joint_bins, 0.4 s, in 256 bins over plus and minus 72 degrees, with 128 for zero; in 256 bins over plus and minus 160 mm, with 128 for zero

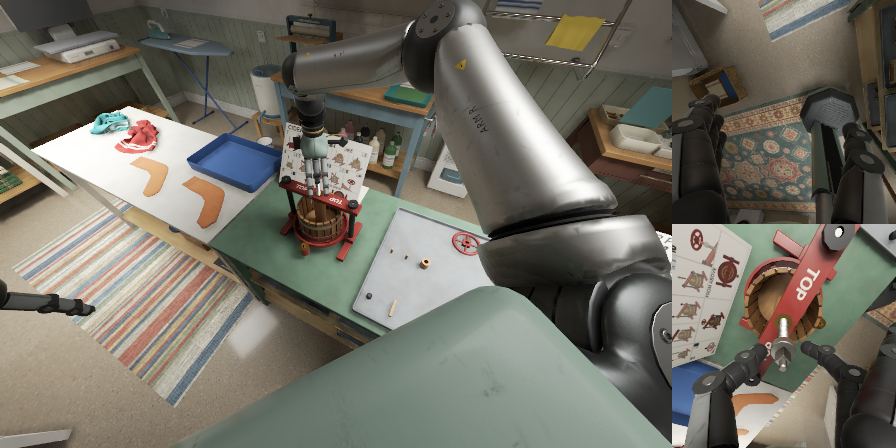R joints 113 15 -134 65 -64 35 -23, 682 -216 1117, 0 0 -100, -95 30 0, 36, tips 0 -28 145, 23 102 129, 0 26 147, -23 102 129. L joints -19 133 22 128 -73 26 -111, 406 380 1217, -6 20 -98, 23 -95 -21, 126, tips 0 76 145, 23 -74 147, 0 -74 147, -23 -74 147. Torso joints 874. Base. Head -24 52. Camera 139 -44 1597, 55 -24 -80, -41 -91 0

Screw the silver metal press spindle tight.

128 129 129 129 128 126 43 73 128 128 128 128 128 128 128 128 128 128 128 128 128 128 128 128 128 128 128 255 128 128 128 128 128 128 128 128 128 128 128 128 128 128 128 128 128 128
